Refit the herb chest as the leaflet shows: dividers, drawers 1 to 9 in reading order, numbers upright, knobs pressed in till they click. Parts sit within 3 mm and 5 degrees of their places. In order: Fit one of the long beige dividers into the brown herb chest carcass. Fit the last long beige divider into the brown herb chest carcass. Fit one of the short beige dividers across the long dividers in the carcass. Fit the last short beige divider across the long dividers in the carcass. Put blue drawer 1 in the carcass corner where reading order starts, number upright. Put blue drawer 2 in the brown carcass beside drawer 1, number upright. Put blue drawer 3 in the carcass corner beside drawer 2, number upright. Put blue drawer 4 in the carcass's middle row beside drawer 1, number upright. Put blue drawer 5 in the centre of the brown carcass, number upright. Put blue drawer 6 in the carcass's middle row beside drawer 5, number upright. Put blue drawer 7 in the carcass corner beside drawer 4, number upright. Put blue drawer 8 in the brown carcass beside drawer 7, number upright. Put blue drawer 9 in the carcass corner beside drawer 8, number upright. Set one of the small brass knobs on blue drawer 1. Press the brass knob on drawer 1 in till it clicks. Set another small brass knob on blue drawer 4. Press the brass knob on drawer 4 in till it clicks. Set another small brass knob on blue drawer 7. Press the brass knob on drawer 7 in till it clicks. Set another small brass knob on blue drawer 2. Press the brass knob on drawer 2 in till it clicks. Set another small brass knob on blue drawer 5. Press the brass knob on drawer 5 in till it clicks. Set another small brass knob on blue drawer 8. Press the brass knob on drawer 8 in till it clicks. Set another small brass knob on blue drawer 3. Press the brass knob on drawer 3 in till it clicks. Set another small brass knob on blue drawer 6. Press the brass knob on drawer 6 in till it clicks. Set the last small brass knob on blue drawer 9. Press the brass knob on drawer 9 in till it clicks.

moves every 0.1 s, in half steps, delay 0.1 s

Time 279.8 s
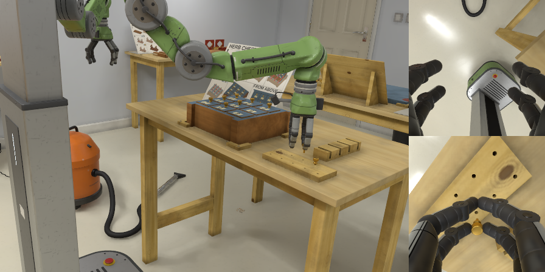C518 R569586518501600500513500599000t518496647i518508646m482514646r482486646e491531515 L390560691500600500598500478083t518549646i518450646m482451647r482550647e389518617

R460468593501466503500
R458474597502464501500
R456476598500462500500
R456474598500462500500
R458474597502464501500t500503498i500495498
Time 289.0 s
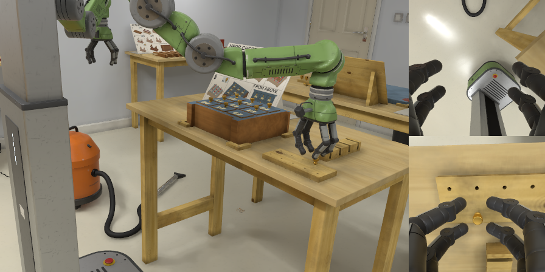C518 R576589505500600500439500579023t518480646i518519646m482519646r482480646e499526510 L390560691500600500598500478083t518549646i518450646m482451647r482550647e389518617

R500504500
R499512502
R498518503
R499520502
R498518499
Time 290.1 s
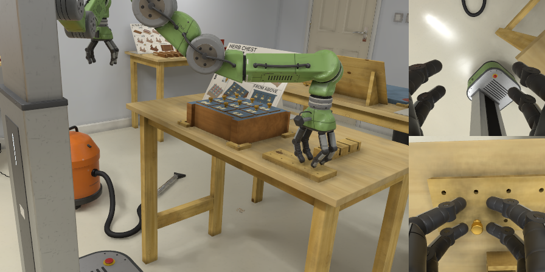C518 R576595505500600500439500579023t518480646i518519646m482519646r482481646e500526510 L390560691500600500598500478083t518549646i518450646m482451647r482550647e389518617

hold
Rt500505500i500496500m500496500r500504500
Rt500505500i500496500m500496500r500504500
Rt500505500i500496500m500496500r500504500
Rt500505500i500496500m500501500r500499500
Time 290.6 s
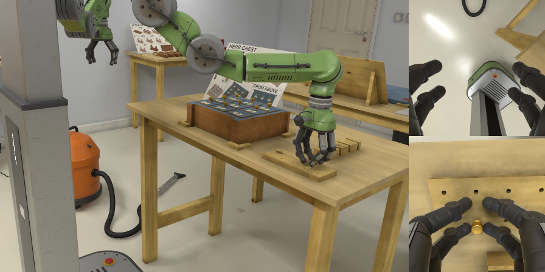C518 R576595505500600500439500579011t518487647i518514646m482515646r482485646e500526510 L390560691500600500598500478083t518549646i518450646m482451647r482550647e389518617

Rt500505500i500496500m500501500r500499500
Rt500505500i500496500
Rt500504500i500496500
Ri500496500
Ri500495500
R498496499t500502499i500497499m500497499r500503499
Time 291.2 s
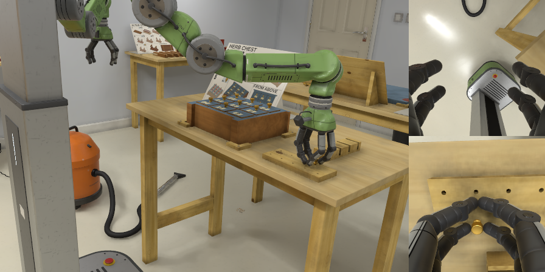C518 R576595505500600500439500580000t518495647i518509647m482515647r482484647e500526510 L390560691500600500598500478083t518549646i518450646m482451647r482550647e389518617

R498486499t500505498i500495497m500494498r500506498
R497474501i500495497
R496456502
R492442509
R472446534
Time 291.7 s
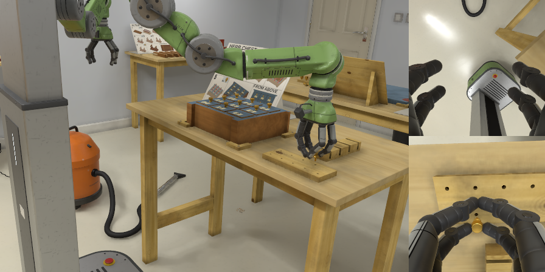C518 R576588506500600500439500580000t518496647i518508646m482514646r482486646e499526510 L390560691500600500598500478083t518549646i518450646m482451647r482550647e389518617

R451460563
R437470581
R435476587
R435478587t500503498i500495498
R435480587i500496498
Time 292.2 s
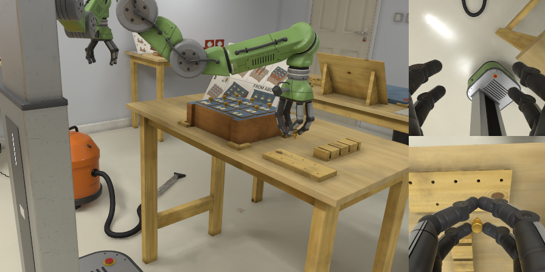C518 R563579524501600500439501580000t518496647i518508646m482514646r482486646e488530516 L390560691500600500598500478083t518549646i518450646m482451647r482550647e389518617

R436480585
R435480584
R435478584t500503499
R435478587
R435478587
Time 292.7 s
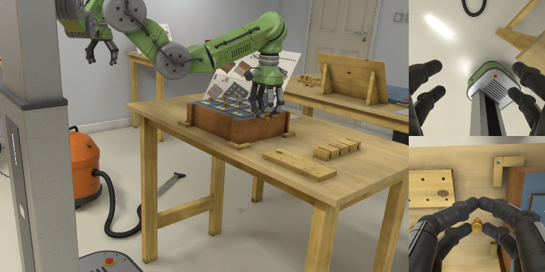C518 R547574544501600500439501580000t518496646i518508646m482514646r482486646e476533522 L390560691500600500598500478083t518549646i518450646m482451647r482550647e389518617

R436480585
R442486577
R450494565t500502499
R468506541
R485518516
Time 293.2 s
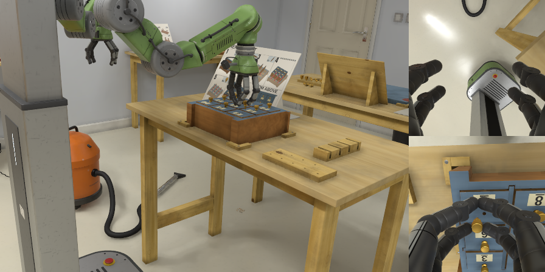C518 R531570567500600500439501580000t518496646i518508646m482514646r482486646e470533527 L390560691500600500598500478083t518549646i518450646m482451647r482550647e389518617

R496516502
hold
hold
hold
R499498497499500502500
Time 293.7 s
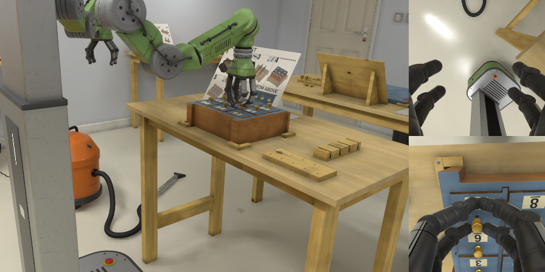C518 R530573568500600500439500580000t518495646i518508646m482514646r482486646e470534527 L390560691500600500598500478083t518549646i518450646m482451647r482550647e389518617

R501498498497500505500
R503498499497500505500
R503500499498500503500e508486506 Le500502500
R499502497e503488502 Le500504500
R498502499499500502500
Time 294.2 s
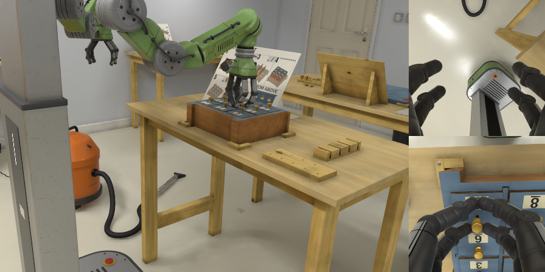C518 R531573568497600498440500580000t518495646i518508646m482514646r482486646e471532528 L390560691500600500598500478083t518549646i518450646m482451647r482550647e389518617

R497506498
R499506497
R499504497i500497499
hold
hold
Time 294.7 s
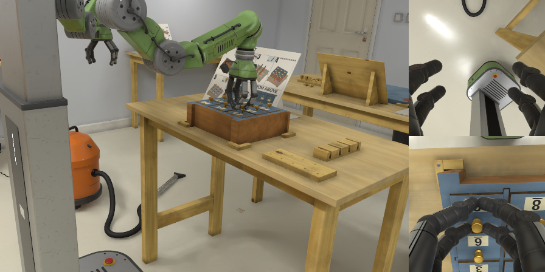C518 R531574568496600497440500580000t518495646i518508646m482514646r482486646e471532528 L390560691500600500598500478083t518549646i518450646m482451647r482550647e389518617

hold
hold
hold
R499504497e503512502
R499508497e502516501
R499510497e500508500
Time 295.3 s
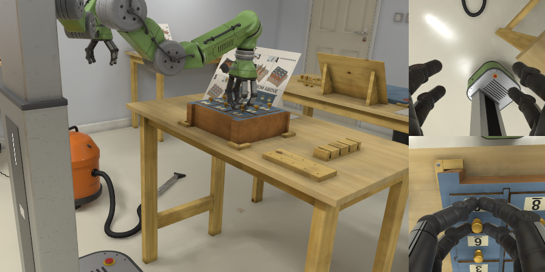C518 R531574568496600497439500579000t518495646i518508646m482514646r482486646e471532528 L390560691500600500598500478083t518549646i518450646m482451647r482550647e389518617

R500508500
Rt500498499i500500499m500498499r500502499
Rt500490500i500507500m500502500r500498500
Rt500485500i500512500m500505500r500495500
Ri500511501m500505501r500495501
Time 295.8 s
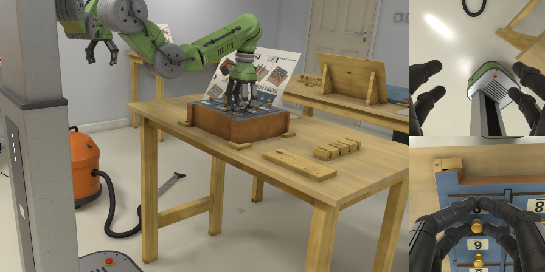C518 R531576568496600497439500580001t518492646i518509646m482514646r482486646e471534528 L390560691500600500598500478083t518549646i518450646m482451647r482550647e389519617

hold
R499498497i500502500
R499490497
R499484497501500498500t500502500i500498500m500497500r500503500
R498480496503500495500t500504500i500495500m500495500r500506500
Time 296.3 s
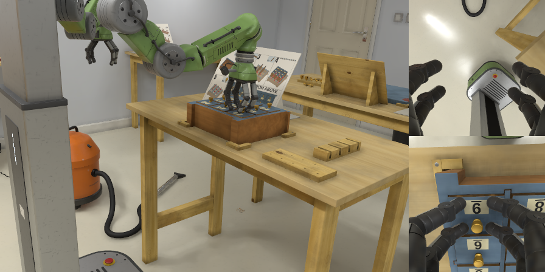C518 R531576568496600497439500580023t518480646i518520646m482519647r482481647e471533528 L390560691500600500598500478083t518549646i518450646m482451647r482550647e389519617

R496482495506500492500t500504500m500494499
R497488498504500493500t500504500i500495500m500494500r500506500
R498494499t500504500i500495500m500495500r500506499
Rt500504500i500495500m500495500r500506499
R499502497t500504500i500495500m500495500r500506500
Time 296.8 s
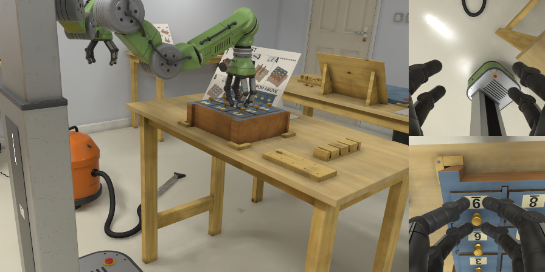C518 R530572568501600500439500580013t518485646i518514647m482512647r482487647e469534527 L390560691500600500598500478083t518549646i518450646m482451647r482550647e389519617

R499506497t500504500i500495500m500495500r500505500
R499510497t500504500i500495500m500495500r500504500
R499512497t500504500i500495500
R498518496t500504501i500496500
R498522496t500502500i500499499m500498499r500502499
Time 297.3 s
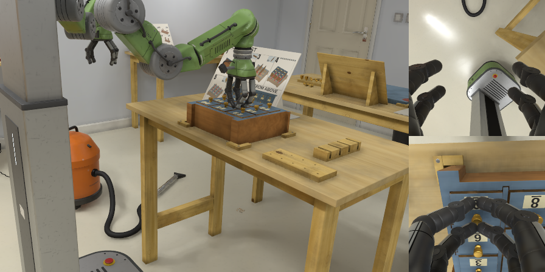C518 R531573568501600500439500579000t518492646i518507647m482507647r482493647e469534527 L390560691500600500598500478083t518549646i518450646m482451647r482550647e389519617

R499526497t500504498i500493497m500492497r500508497
hold
Rm500492498
R501516496r500508498
R501506496
